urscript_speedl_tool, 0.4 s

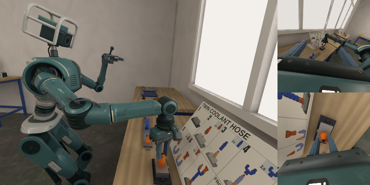R 108 367 453, 0 100 0, -86 0 -51, 27. L -177 -6 1035, 56 7 -83, -83 -4 -56, 110. Base. Camera 455, 1 24 97, 100 -3 0

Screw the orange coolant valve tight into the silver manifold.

speedl(in_tool([0.000, 0.001, 0.000, -0.02, 0.00, -2.06]), a=5) # right
rq_move(192) # right
speedl(in_tool([0.000, 0.000, 0.000, 0.00, 0.00, 0.00]), a=5) # left
rq_move(0) # left
set_base([0.000, 0.000, 0.000])
